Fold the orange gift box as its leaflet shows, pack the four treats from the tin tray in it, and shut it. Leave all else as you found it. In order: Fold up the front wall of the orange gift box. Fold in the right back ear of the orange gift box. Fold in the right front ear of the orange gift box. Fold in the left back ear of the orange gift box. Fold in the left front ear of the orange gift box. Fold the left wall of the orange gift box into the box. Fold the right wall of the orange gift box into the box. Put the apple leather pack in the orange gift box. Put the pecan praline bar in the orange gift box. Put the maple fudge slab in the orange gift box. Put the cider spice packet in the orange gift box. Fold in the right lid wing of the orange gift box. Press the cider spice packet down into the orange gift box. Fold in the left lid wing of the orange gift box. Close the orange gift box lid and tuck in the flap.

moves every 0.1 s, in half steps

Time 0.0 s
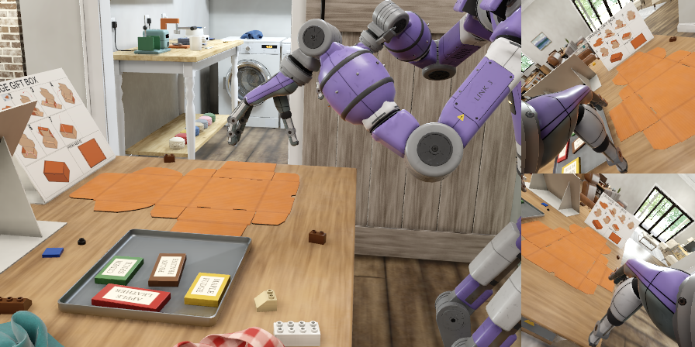C516 R552557635500600500402500518096t515488623i521606624m504606625r487607622e625538681 L500563542500600500598500481096t515512623i521394624m504394625r487393622e572560502

hold
B504499500
B513496501
B526492502
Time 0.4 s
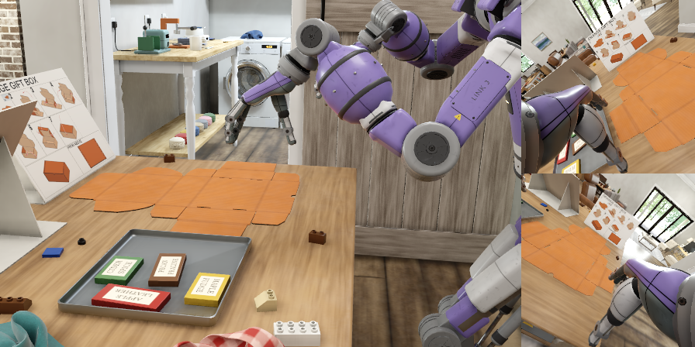C516 R550556636499600501402499518096t515488623i521606624m504606625r487607622e623538682 L498563543500600500598500482096t515512623i521394624m504394625r487393622e570560503

B539488503
B549484503
B555482503
B559482503
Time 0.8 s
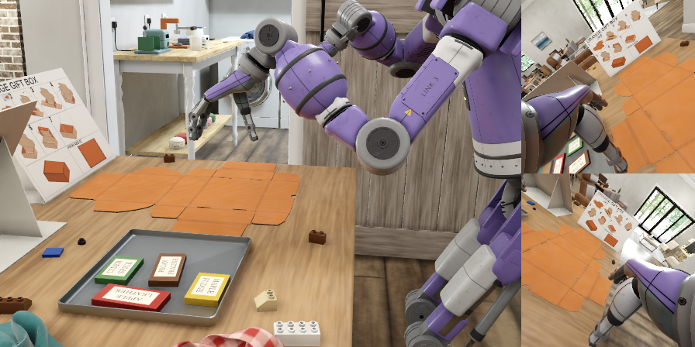C516 R529557647499600500402499517096t515488623i521606624m504606625r487607622e604538691 L477563553500600500598500483096t515512623i521394624m504394625r487393622e552560512

B559482504
B557482504
B552484504
B543487503
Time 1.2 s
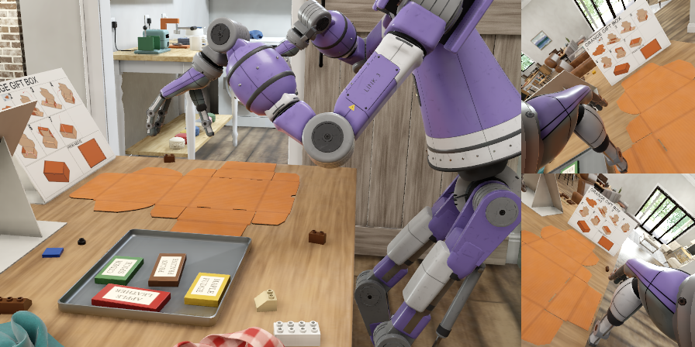C516 R505557657500600500401500516096t515488623i521606624m504606625r487607622e580538703 L455564563500600500599500484096t515512623i521394624m504394625r487393622e530560523

B534489502
B520493501
B508497500
hold
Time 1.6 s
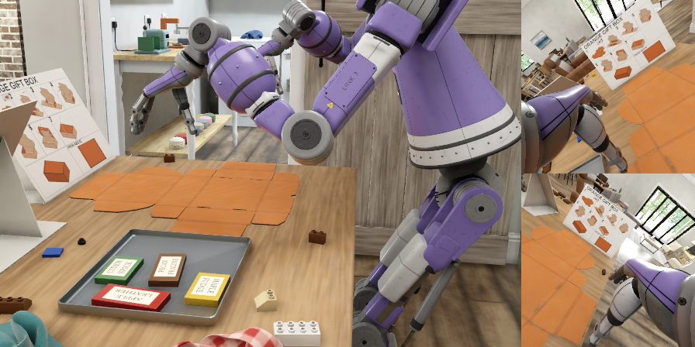C516 R498557661500600500401500516096t515488623i521606624m504606625r487607622e570538707 L448564566500600500599500484096t515512623i521394624m504394625r487393622e521560528

B498501500
B492503500
B490503499
hold
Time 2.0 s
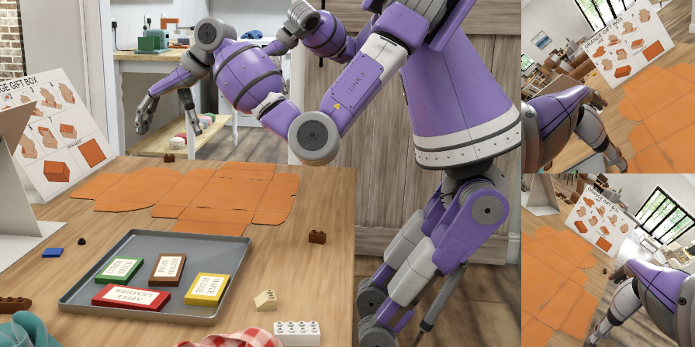C516 R502557659500600500401500516096t515488623i521606624m504606625r487607622e573538706 L451563564500600500599500484096t515512623i521394624m504394625r487393622e524560527

hold
hold
hold
hold
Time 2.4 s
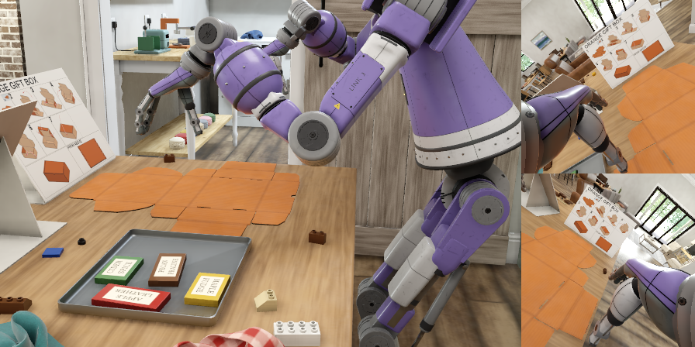C516 R501557659500600500401500516096t515488623i521606624m504606625r487607622e573538706 L451564565500600500599500484096t515512623i521394624m504394625r487393622e524560527

hold
hold
hold
hold
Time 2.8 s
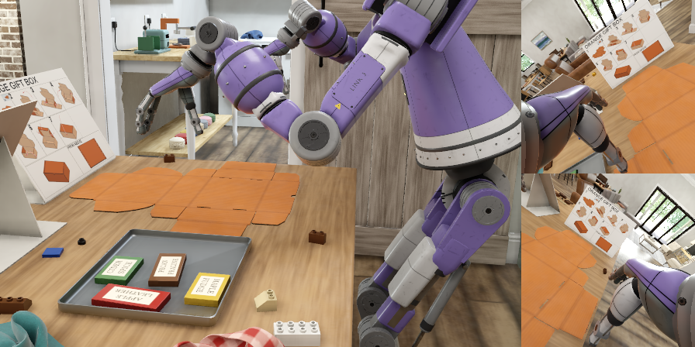C516 R501557659500600500401500516096t515488623i521606624m504606625r487607622e573538706 L451563564500600500599500484096t515512623i521394624m504394625r487393622e524560527

hold
hold
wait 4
B499500500
B496501500
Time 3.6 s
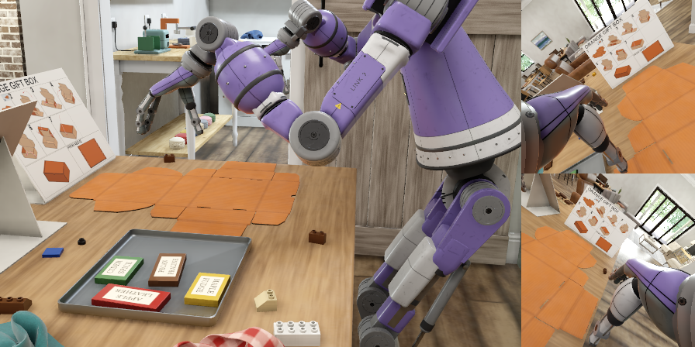C516 R501557659500600500401500516096t515488623i521606624m504606625r487607622e573538706 L451563564500600500599500484096t515512623i521394624m504394625r487393622e524560527

B495502500
B495502500
L500502500 B501500500
R498514500500500498500e498516498 L500516500500500498500e500514500
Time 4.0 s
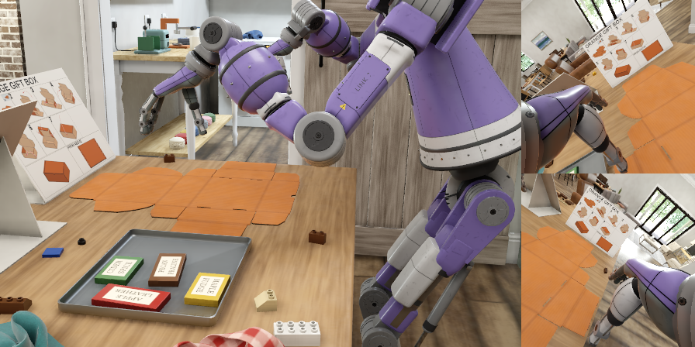C516 R503556658499600500401499516096t515488623i521606624m504606625r487607622e575538705 L453563563500600500599500484096t515512623i521394624m504394625r487393622e525560526

R496536502e496542494 L498538502e498534502
R500556500500500496500e497566490 L500550500500500498500e496550502
R508568497500500494500e501566492 L504544498e494552502
R506574500499500492500e502558496 L500540500e492550503
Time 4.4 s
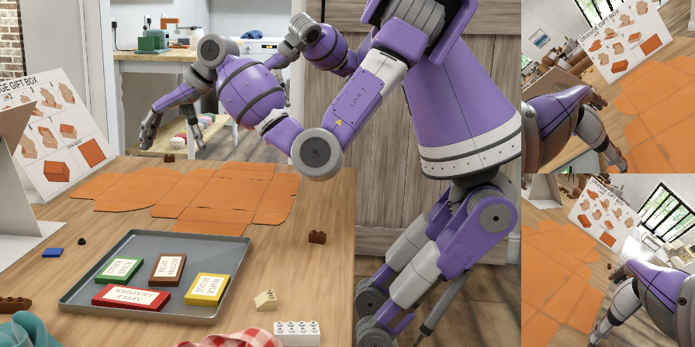C516 R503568658503600500401503516096t515488623i521606624m504606625r487607622e574550704 L452573564501600500599499484096t515512623i521394624m504394625r487393622e525569526

R502558502499500492500e496548500 L496528502500500502500e488544503
R500530500e494530502 Le488528503
R502508500e498512502 L500498498500500502500
hold
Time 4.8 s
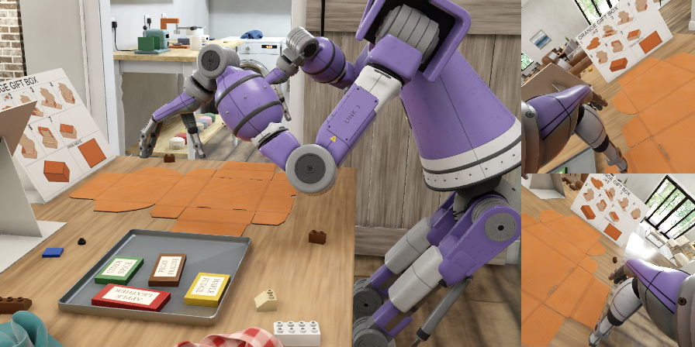C516 R503576658506600500401506516096t515488623i521606624m504606625r487607622e573557704 L452576564500600500599500484096t515512623i521394624m504394625r487393622e523576527

hold
hold
hold
Lt509495502i500496498m500499500
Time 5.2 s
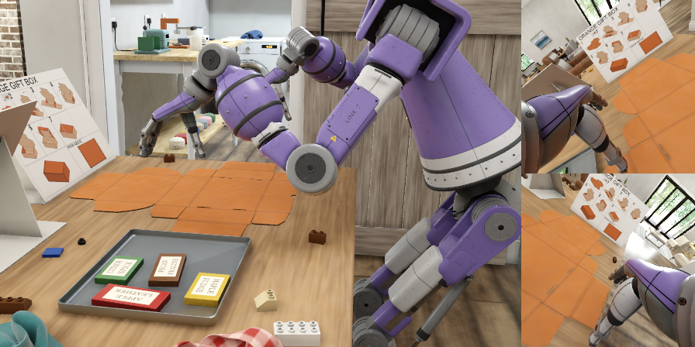C516 R504576659506600500401506516096t515488623i521606624m504606625r487607622e573556704 L452576564500600500599500484096t515512623i521394624m504394625r487393622e523576527

Lt540471500i501488494m500489498r500496499
Lt558440485i504472483m500473493r498485494
Lt547416465i505465474m500466486r497477489
Lt505414453i505472476m500472485r496474484
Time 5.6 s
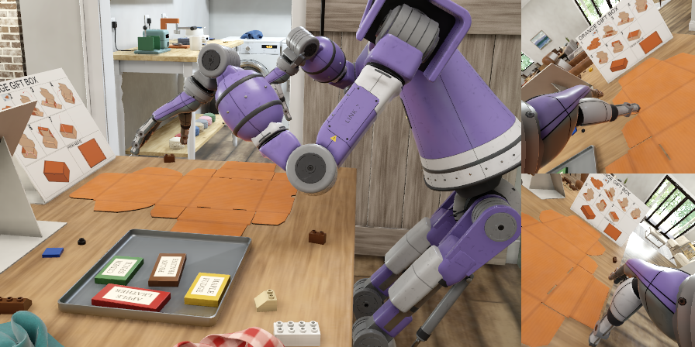C516 R504576659506600500401506516096t515488623i521606624m504606625r487607622e573556704 L452576564500600500599500484062t580441601i525366607m504362615r485374613e523576527

Lt482441465i502487487m500484489
Li501495494m501490491r498490492
Lt489491495i500497496m501493493r499492492
Lt494497499
